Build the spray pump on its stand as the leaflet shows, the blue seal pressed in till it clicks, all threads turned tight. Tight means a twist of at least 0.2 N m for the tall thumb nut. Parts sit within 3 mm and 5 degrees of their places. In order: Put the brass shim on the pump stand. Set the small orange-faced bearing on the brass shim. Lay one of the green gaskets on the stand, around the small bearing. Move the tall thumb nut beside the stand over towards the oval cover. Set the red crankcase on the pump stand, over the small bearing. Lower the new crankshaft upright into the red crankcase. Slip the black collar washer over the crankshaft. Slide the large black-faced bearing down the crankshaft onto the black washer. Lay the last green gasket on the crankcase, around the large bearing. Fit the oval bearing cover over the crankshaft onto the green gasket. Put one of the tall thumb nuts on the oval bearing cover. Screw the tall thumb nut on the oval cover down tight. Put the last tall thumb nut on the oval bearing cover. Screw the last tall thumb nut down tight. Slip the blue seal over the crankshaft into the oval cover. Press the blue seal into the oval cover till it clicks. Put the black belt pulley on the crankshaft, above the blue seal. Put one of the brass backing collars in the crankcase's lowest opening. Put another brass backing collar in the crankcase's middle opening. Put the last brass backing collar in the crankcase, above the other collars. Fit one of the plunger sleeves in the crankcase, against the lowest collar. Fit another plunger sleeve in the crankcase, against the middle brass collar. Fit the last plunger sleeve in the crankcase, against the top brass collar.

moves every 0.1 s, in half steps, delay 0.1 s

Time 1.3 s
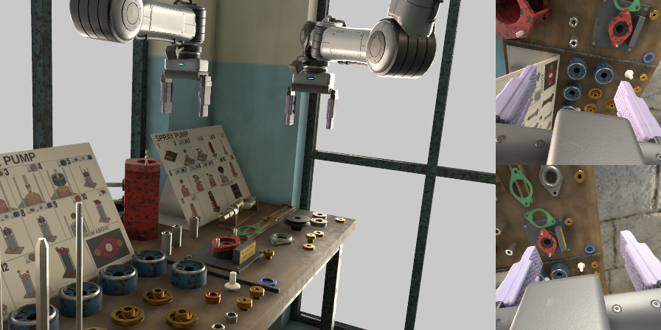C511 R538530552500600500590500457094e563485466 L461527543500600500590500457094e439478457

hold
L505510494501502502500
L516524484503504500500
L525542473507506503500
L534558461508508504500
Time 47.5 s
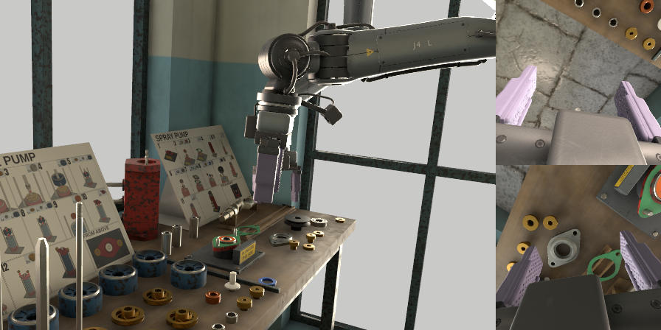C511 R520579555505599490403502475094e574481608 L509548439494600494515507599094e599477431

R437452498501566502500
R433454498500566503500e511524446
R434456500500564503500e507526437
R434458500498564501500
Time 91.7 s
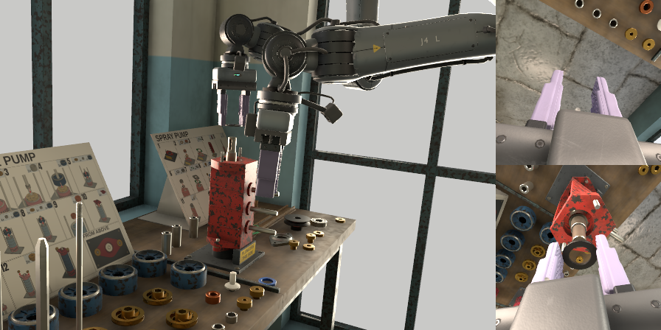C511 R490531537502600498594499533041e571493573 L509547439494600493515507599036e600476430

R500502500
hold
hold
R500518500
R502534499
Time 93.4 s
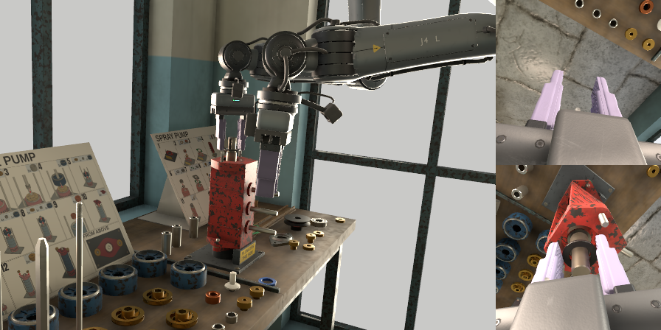C511 R490546537502600498595499532041e574493571 L509547439494600493515507599036e600476430

R500526500
R502518499
hold
hold
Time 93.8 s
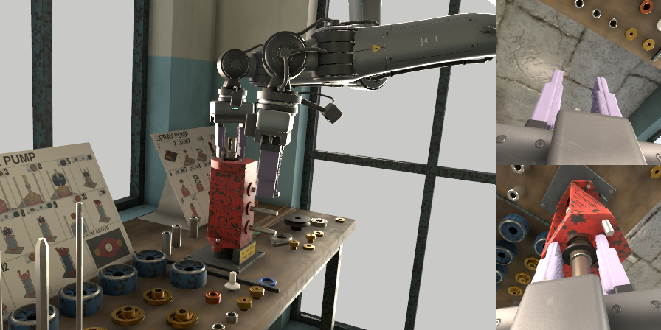C511 R490550537503600497594499533041e574493569 L509547439494600493515507599036e600476430

hold
R500472500
R500444500
R498434501
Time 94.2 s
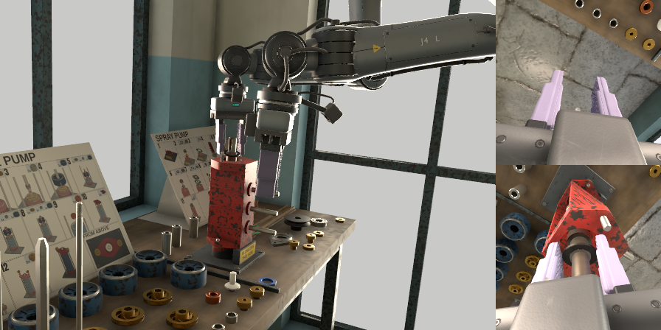C511 R490546536502600497594499533041e574493570 L509547439494600493515507599036e600476430

R500436500
R500442500
R500452500
R500472500
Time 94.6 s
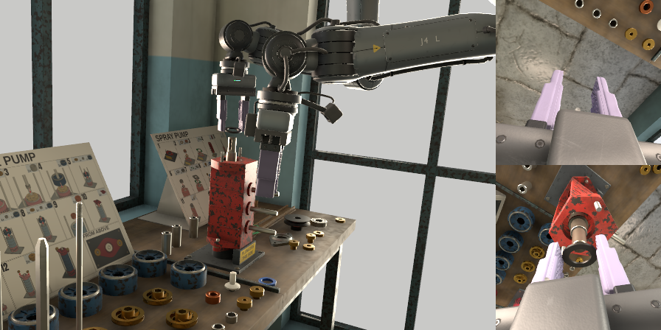C511 R490533537502600497594499533041e572493572 L509547439494600494515507599036e600476430

hold
hold
hold
R499494498498490504500
R499488498496478505500
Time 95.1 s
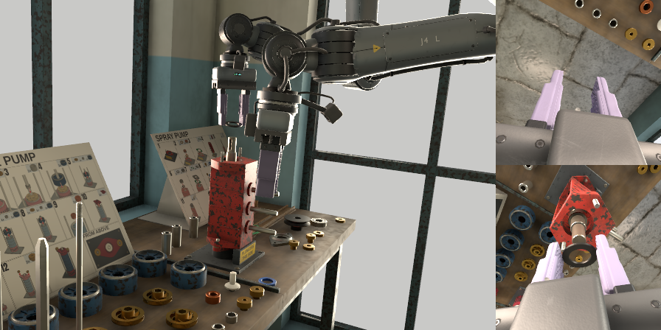C511 R490530537502600497594499534041e571493572 L509547439494600493515507599036e600476430

R499488498494462509500
R499488498495448513500
R500488497498440514500
R499490498500438517500
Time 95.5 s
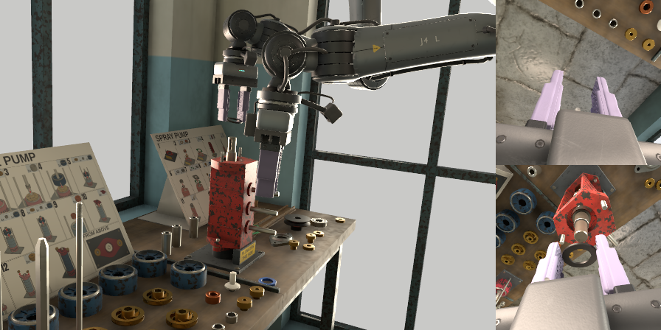C511 R490527536496600493578508562041e576492569 L509547439494600493515507599036e600476430

R498492497503438518500
R500492497505438518500e523494498
R499490498508440519500
R499492498511440519500
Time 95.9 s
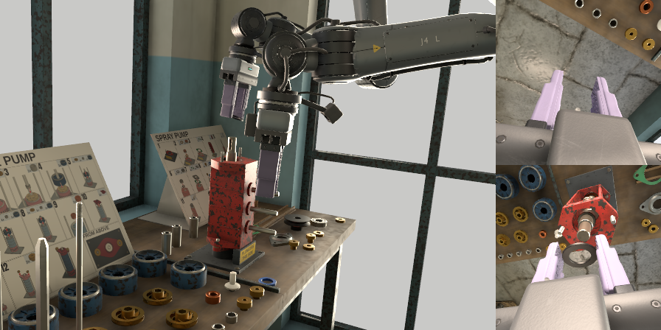C511 R490525536486599491539513591041e582491570 L509547439494600494515507599036e600476430

R500494500515440518500
R500492500517440520500
R497494500518442519500
R499494498522442517500
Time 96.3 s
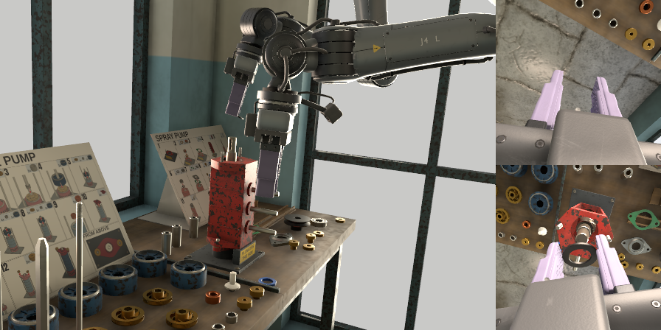C511 R490524535476597494498506600041e582490578 L509547439494600494515507599036e600476430

R497494500524444517500
R499494498526444516500
R499494498528444515500
R499496498528444515500
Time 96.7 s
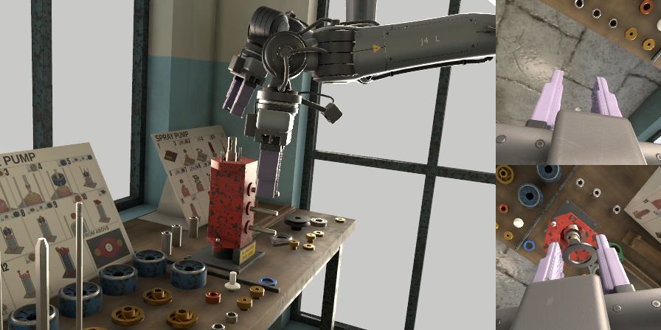C511 R489523535465594499456484588041e573487596 L509547439494600494515507599036e600476430

R500498500531446512500
R500498500532446511500
R500498497533446509500
R500500500536448506500
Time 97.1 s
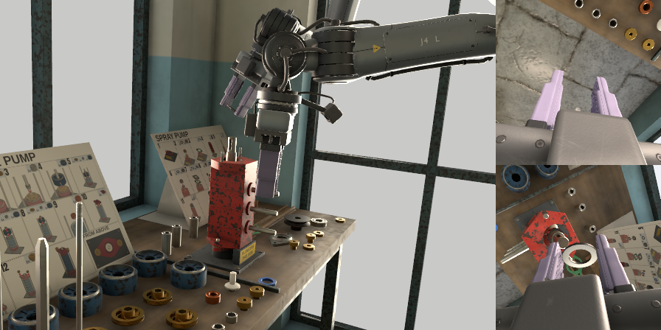C511 R489522535455589504427460556041e555481611 L509547439494600493515507599036e600476430

R502502499537448503500
R502500499537448503500e477502492
R503502498536446499500
R502502499537446496500
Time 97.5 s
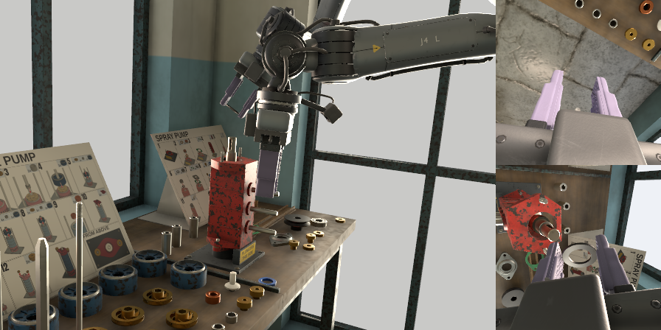C511 R490522535449585508415448510041e546479611 L508547439494600493515507599036e600476430

R502504499537448493500
R503506500537448493500
R505506497536448489500
R504508499537448486500
